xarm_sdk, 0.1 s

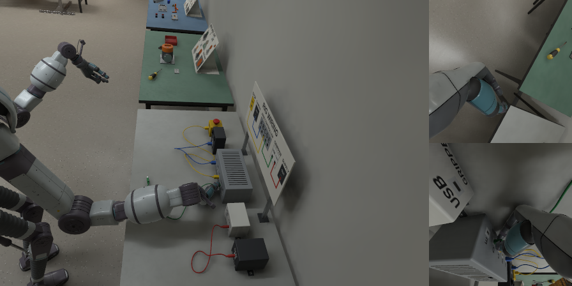R 823 -511 842, 96 27 -8, -13 18 -97, 0, tips 21 47 152, 24 71 155, 9 56 78. L 669 432 967, 67 -64 -37, 0 -50 86, 10, tips 22 -36 153, 23 -80 155, 9 -54 93. Base. Camera 167 -1133 1885, 52 55 -65, 79 -60 14
right.set_servo_cartesian([823.4, -511.5, 842.0, -94.7, 12.1, -75.2])
right.set_gripper_position(0)
right.move_thumb(21.1, 47.0, 152.4)
right.move_index(24.2, 70.6, 154.7)
right.move_middle(9.0, 56.2, 78.3)
left.set_servo_cartesian([668.7, 432.2, 966.6, 113.3, -19.9, 38.3])
left.set_gripper_position(75)
left.move_thumb(21.7, -36.2, 153.5)
left.move_index(23.1, -79.7, 155.0)
left.move_middle(8.9, -54.4, 92.7)
base.move(0.0, 0.0, 0.0)

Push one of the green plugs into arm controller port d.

right.set_servo_cartesian([824.7, -510.9, 842.0, -94.4, 12.1, -75.0])
right.move_thumb(24.1, 70.7, 143.3)
right.move_index(29.9, 44.1, 143.0)
right.move_middle(9.0, 56.2, 78.2)
left.set_servo_cartesian([668.4, 432.2, 966.6, 113.3, -19.9, 38.3])
left.move_thumb(21.4, -36.4, 153.3)
left.move_index(22.8, -79.8, 154.8)
left.move_middle(8.8, -54.4, 92.3)
